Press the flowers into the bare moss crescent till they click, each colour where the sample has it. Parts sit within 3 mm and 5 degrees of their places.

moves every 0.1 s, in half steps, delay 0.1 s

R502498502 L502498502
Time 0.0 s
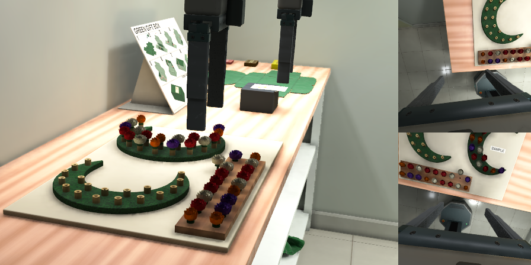C515 R550553563500600500522500598128e585474640 L505549453500600500521500598128e562493390

B503500499
B511498497
B522497494
B532495491
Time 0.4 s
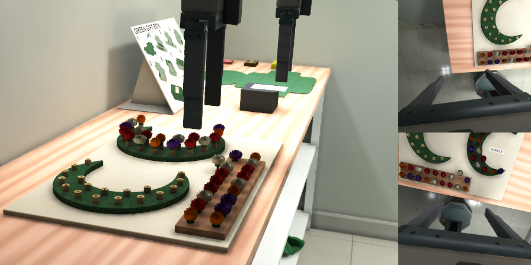C515 R549552564500600500522500598128e584474641 L503548454500600500522500598128e560493392

B540494488
B546493486
B548493486
B547493486
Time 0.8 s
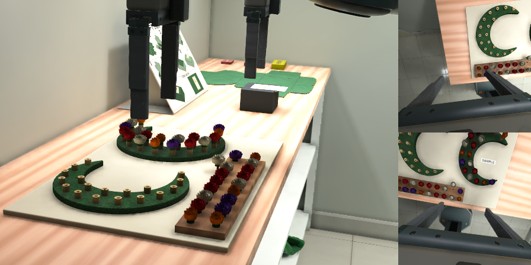C515 R532553576500600500526500597128e573474649 L483549468500600500525500597128e541493402

B544494487
B538495489
B530496491
B519497494
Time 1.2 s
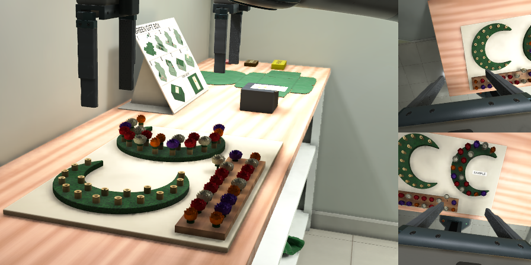C515 R518553587500600500529500596128e560474660 L465549481500600500529500596128e519493413

L508494500 B509499497
hold
hold
hold
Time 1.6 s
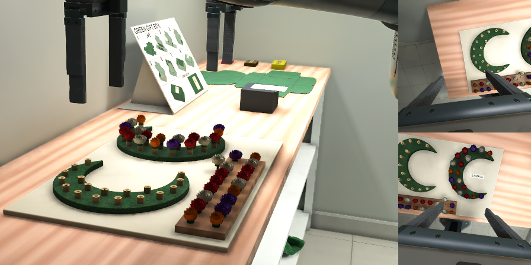C515 R516553589500600500530500595128e557474663 L462548483500600500529500596128e513492416

hold
hold
hold
hold
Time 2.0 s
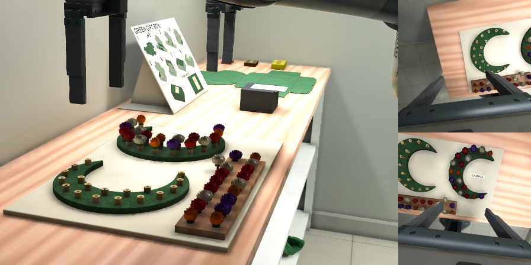C515 R515553589500600500530500595128e557474663 L461549484500600500530500596128e513493416

hold
hold
hold
hold
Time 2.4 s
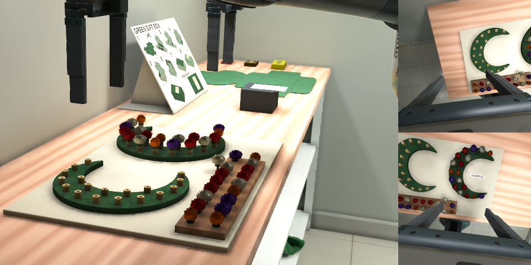C515 R516553589500600500530500595128e557474663 L462549483500600500529500596128e513493416

R506500515 L517506510500490500460
R511498528 L537514517500478500460
R518498545 L561528528500470500460
R521498557 L577536536500468500460
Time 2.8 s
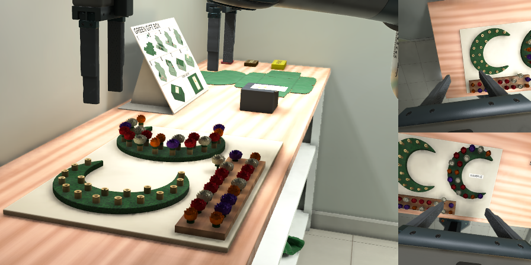C515 R516553592500600500530500595128e558474664 L465550485500600500522500598088e513493416

R524498568 L590546543500466500460
R526498576 L599550547500466500485
R527498582e559508553 L604556550500468500500
R527498582e561508551 L604558550500468498500
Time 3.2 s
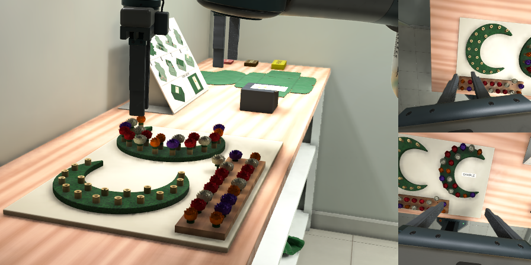C515 R520553603500600499530501595128e566476672 L480559492499600500502500600040e514496414

R527498582e562508548 L604560550501468498500
R527498582 L604562550501466498500
R527500582 L601564548502466500500e480524526
R529500581 L599566547500468500500
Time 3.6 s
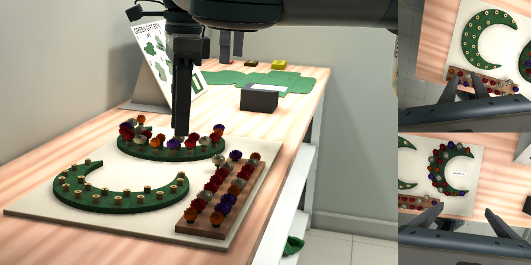C515 R524553618500600499530501595128e577477682 L497570501500600500483500598040e512500416

R529500581e564516539 L594570546500468500500
R527498580e563510535 L592572544501468498500
R525498574 L582572539501466498500
R524498568 L568566530502468500500
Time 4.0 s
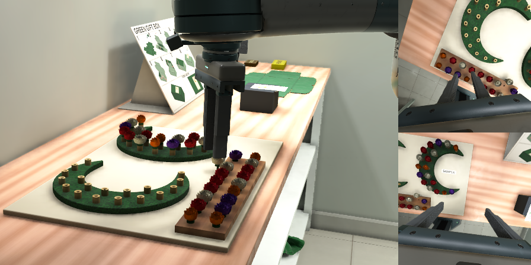C515 R529553632500600499530501595128e589480689 L513582509500600499464500593040e507505424

R518496555 L551554522500472500500
R515498544 L535540514500476500500
R508498525 L518524508
L509510502
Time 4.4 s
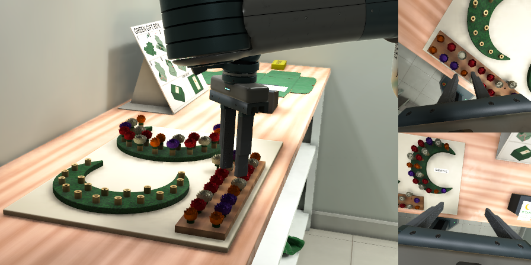C515 R532553641500600499530501595128e598482693 L521591513500600499449501586040e504513430

R502498501 L504502499
hold
hold
hold
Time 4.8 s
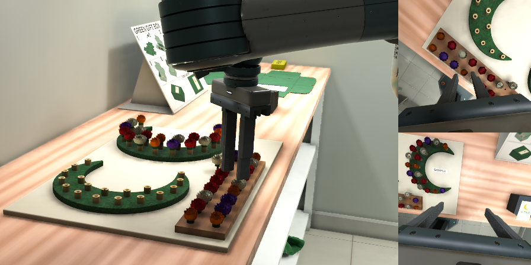C515 R532553642500600500530500595128e599483694 L522592513500600499448500585040e504514431

hold
R503496497
L503496497
R503496497
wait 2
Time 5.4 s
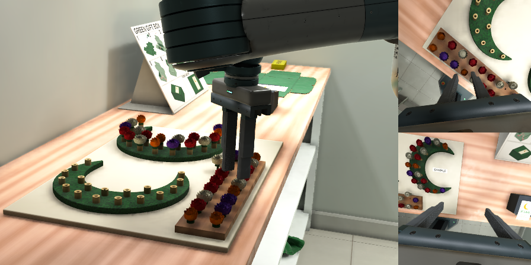C515 R532553642500600500530500595128e599483694 L522592512500600499448500585040e504514431

hold
L500512498
L500528498
L499544496
L499548496
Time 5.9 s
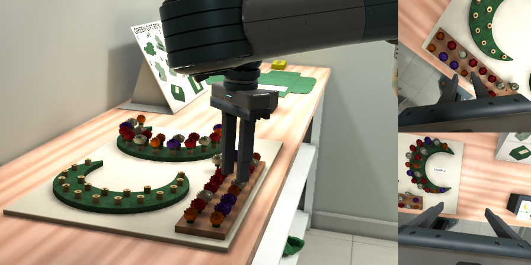C515 R532553642500600500530500595128e599483694 L522595512500600499448501585040e504515431

L500542498
L502530500
L504516499502500500500
hold
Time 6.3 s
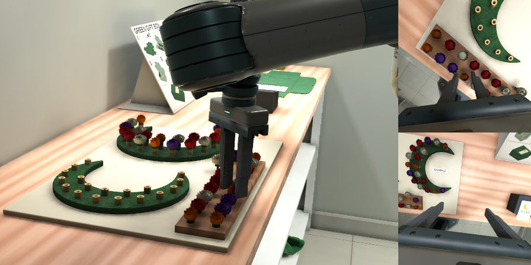C515 R532553642500600500530500595128e599483694 L522601512500600499448501585040e505520431

hold
L502500500500500500460
hold
hold
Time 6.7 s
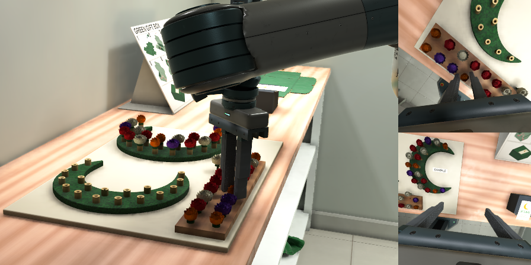C515 R532553642500600500530500595128e599483694 L522602512500600500448500585022e505521430

hold
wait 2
L502482500
L502464500
L500444498
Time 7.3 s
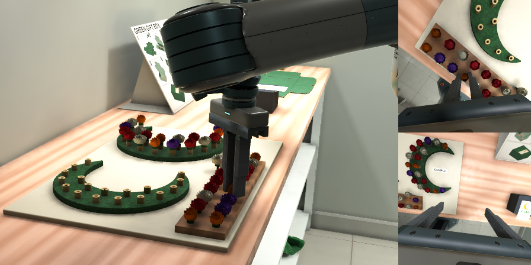C515 R532553642500600500530500595128e599483694 L522601512501600500448500585022e505521430

L498434500
L478432512e490452509
L453436525
L422454541
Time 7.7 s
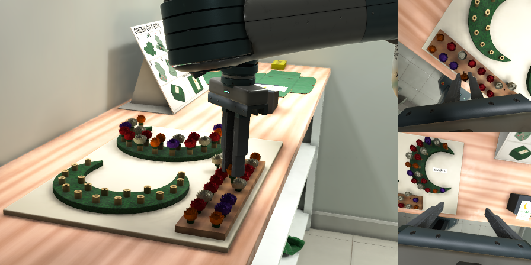C515 R532552642500600500530500595128e599483694 L520590513500600500448500585022e504514430

L400472553
L387488558
L384494561e474494560
L384498561e474492567
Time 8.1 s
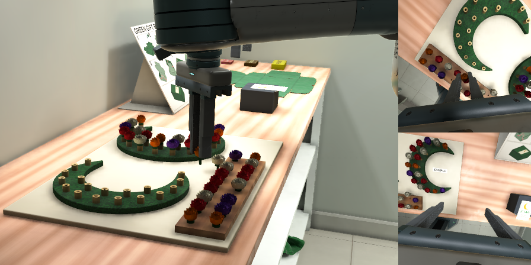C515 R532553642500600500530500595128e599482694 L502586522502600499448501585022e501510437

L382498561
L382498561
L382498561
L384498561
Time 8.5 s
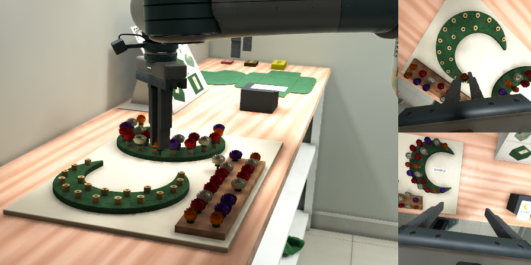C515 R532553642500600500530500595128e599482694 L482585533502600500448501585022e496509448

L383500559
L381500560
L383500559
L396500554
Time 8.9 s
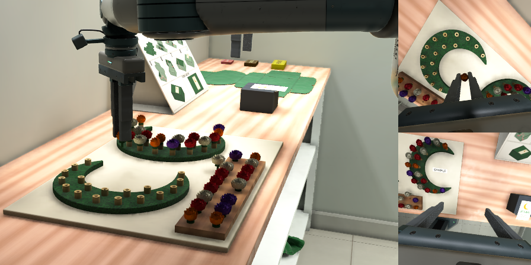C515 R532553642500600500530500595128e599482694 L461585544502600500448501585022e493509463

L411500546
L434500533
L452500523
L474500511
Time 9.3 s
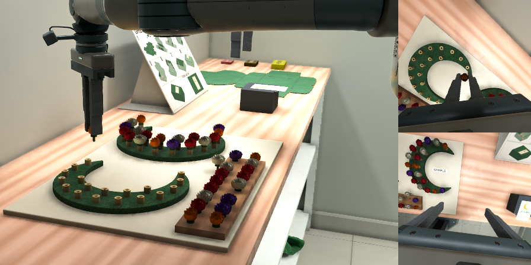C515 R532553642500600500530500595128e599482694 L447585551502600500448501585022e491510479

hold
hold
hold
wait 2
L503522495
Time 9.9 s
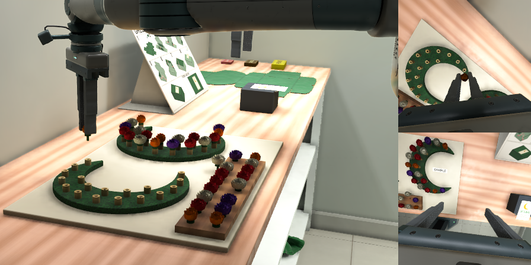C515 R532553642500600500530500595128e600482694 L444586553500600500448500585022e491510482

L503544495
L503556495500498502500
L501552498
L501542498
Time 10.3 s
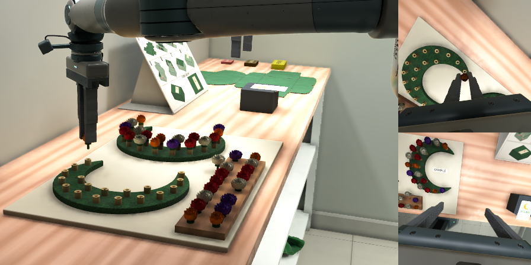C515 R532553642500600500530500595128e600482694 L444592553500600500448500585022e492513483

L501536498
L501530498
L503526497
L503520497
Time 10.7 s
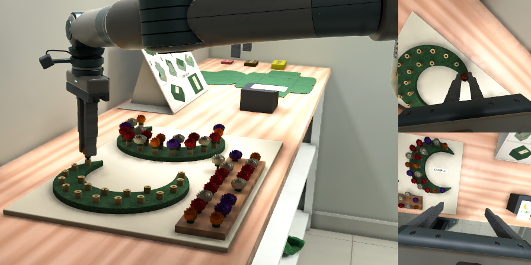C515 R532553642500600500530500595128e600482694 L444599553500600500447500585022e492517483

L501520498
L501522498
hold
hold
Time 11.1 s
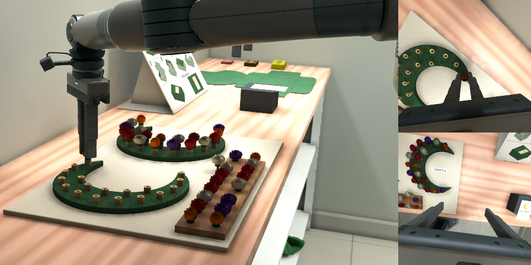C515 R533552642500600500530500595128e599482694 L444599553499600500447500585022e492518484

L503508497
L503496497
L503494497
L503492497
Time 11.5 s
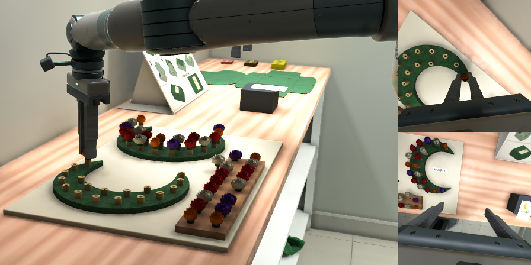C515 R532553642500600500530500595128e599483694 L444599553499600500447499585022e492518483

hold
hold
hold
L503494497500500498517
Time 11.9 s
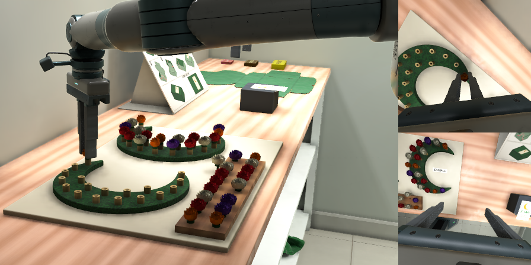C515 R532553642500600500530500595128e600482694 L444599553499600500447499585022e492517483

hold
hold
L501500498
L501496498
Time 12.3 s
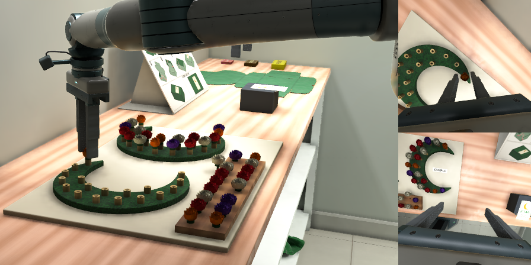C515 R532553642500600500530500595128e600482694 L444598553500600500447500585039e492517483

L503482497
L510462499
L535452501500494502500
L567452503500488500500
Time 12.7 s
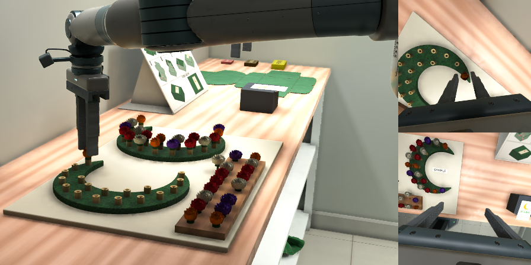C515 R532553642500600500530500595128e600482694 L444596553500600500447500585039e492516483

L597466506500482500500e499480463
L614482508500480500500e501486463
L624494509500478500500
L629498510500478498500
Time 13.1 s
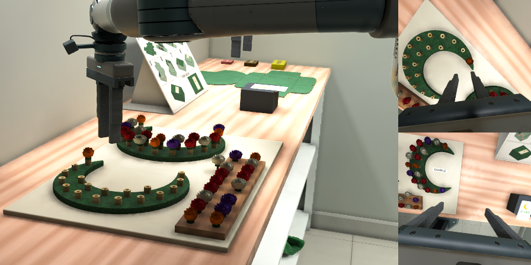C515 R532553642500600500530500595128e600482694 L458590554499600500440499580039e492512476

L629498510500478498500
L629500510501478498500
L629500510501478498500
L629500510501478498500
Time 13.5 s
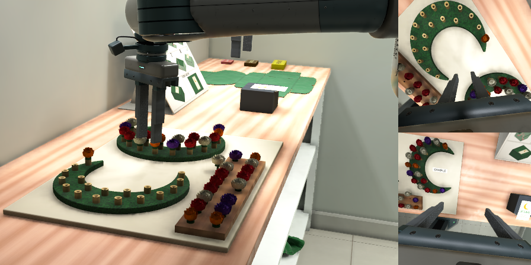C515 R532553642500600500530500595128e599482694 L480590556499600500430499571039e492512472

L629498510500478498500
L627500511500480498500
L616506509500480498500e499512529
L597514506500480498500e501518527
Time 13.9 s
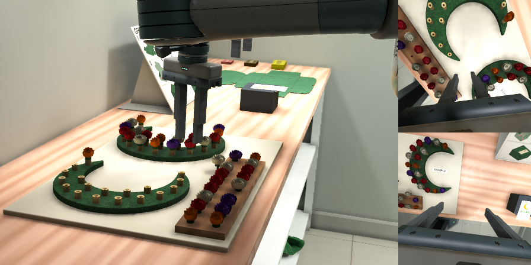C515 R532553642500600500530500595128e599482694 L501590558499600500421499562039e492513474

L567524503500480498500e502522522
L542528502500484498500e502522514
L520522499
hold
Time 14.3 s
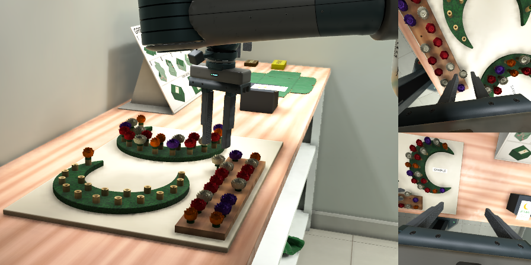C515 R532553642500600500530500595128e599482694 L515593560500600500415500552039e492516479

hold
hold
L500516498
L498534499
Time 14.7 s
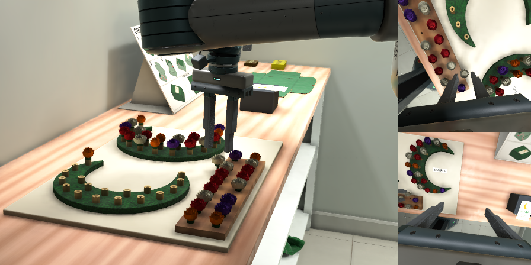C515 R532553642500600500530500595128e599483694 L516595560500600500414500551039e492517479

L498542499
L500536498
L502522500
hold
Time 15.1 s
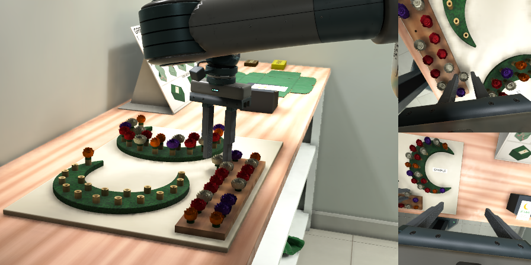C515 R532553642500600500530500595128e599483694 L515602560500600499414500551039e493521479

hold
L501498498502498500461
hold
hold
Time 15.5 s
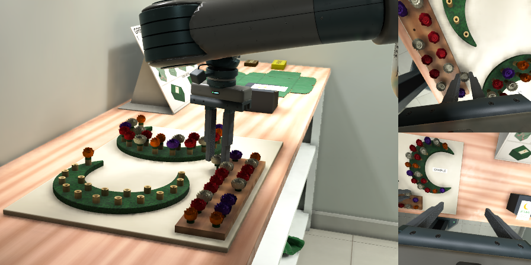C515 R532553642500600500530500595128e599483694 L515602560500600500414500550027e493522479

hold
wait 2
L501482498
L500464498
L500444498
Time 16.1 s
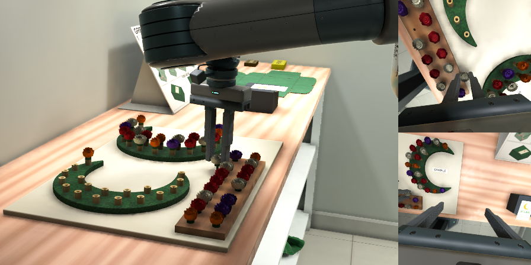C515 R532553642500600500530500595128e599483694 L515602560501600500413500550027e493522479

L497434497500502500500
L477432491500508500500
L447436485498516500500
L412454477498520500500
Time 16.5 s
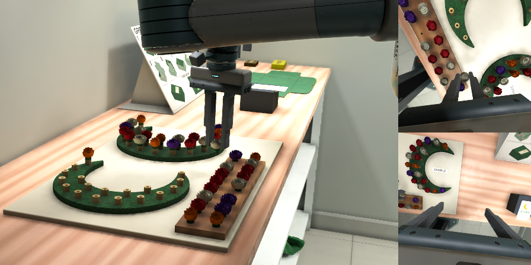C515 R532553642500600500530500595128e599483694 L514592560500600501414500551027e492516478

L385470472500522500500
L370486469500522500500
L365494466500522502500
L366498468500524502500
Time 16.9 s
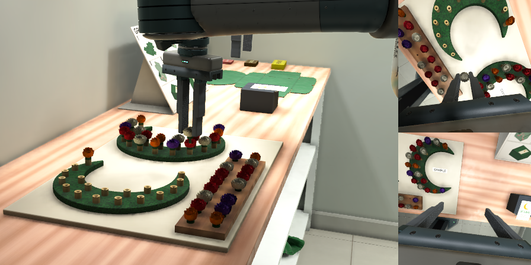C515 R532553642500600500530500595128e599483694 L496585556501600500421501562027e492511471

L366498468500524502500
L366498468500524502500
L366498468500522502500e499496511
L366500468501522504500e498494517
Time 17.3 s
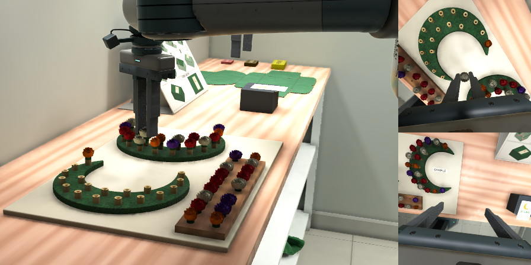C515 R532553642500600500530500595128e599483694 L473585551501600500431501572027e492510468

L368500470501522504500
L381500473501524504500
L399498476500522502500
L425498480499520502500
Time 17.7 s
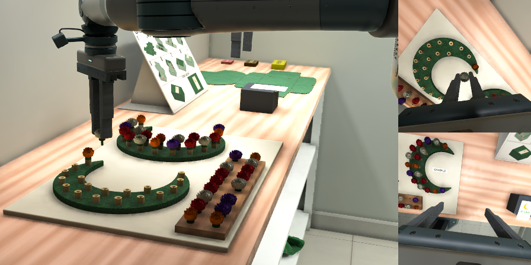C515 R532553642500600500530500595128e599483694 L450585546501600500441500581027e492509472

L449498486499516502500
L473498492
L489498497500506502500
hold
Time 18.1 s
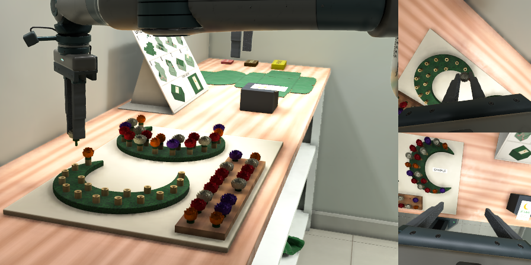C515 R532553642500600500530500595128e599482694 L439585543501600500450500586027e491509476

hold
hold
L502524500
L502546500
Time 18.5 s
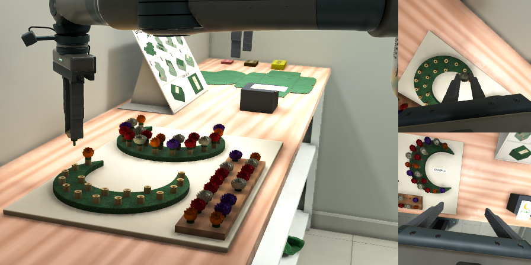C515 R532553642500600500530500595128e600482694 L438585543500600500451500587027e491509476

L504556499
L501548498
L501536498
L503526497
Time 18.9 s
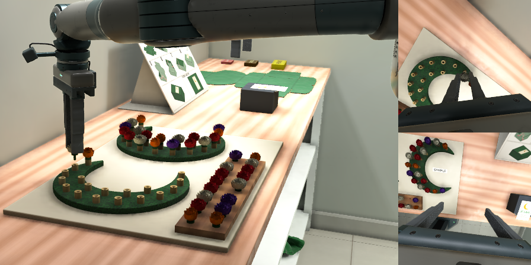C515 R532553642500600500530500595128e599483694 L438594543500600500451500587027e492514477

L501514498
L503506497
hold
hold
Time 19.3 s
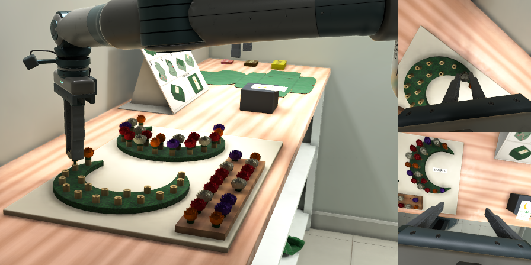C515 R532553642500600500530500595128e600482694 L438597544500600500451499587027e492516478

hold
L503504497
L503510497
L501520498
L501524498
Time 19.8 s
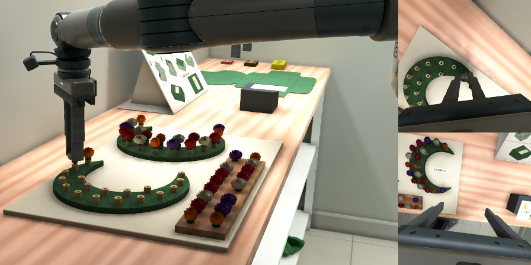C515 R532553642500600500530500595128e600482694 L438598544500600500451499587027e492516478

L503522497
L503520497
L503510497
L503498497
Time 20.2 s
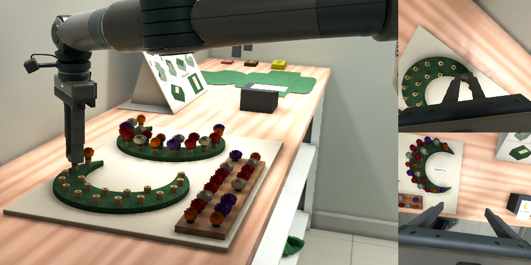C515 R533552642500600500530500595128e599482694 L438599544499600501451499587027e492517478

L503496497
hold
hold
hold
